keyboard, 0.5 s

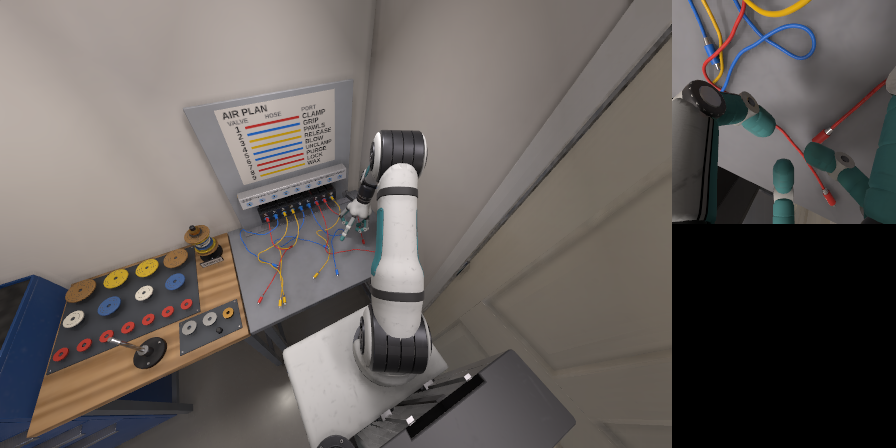R 76 787 642, -24 96 -17, 96 20 -21, 33, tips 0 -24 132, 113 -37 129, 15 20 133, -15 20 132, -112 -37 129. Base. Camera 880, 0 77 64, 100 0 0

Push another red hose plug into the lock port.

> d23 w3 i3 q43 j4
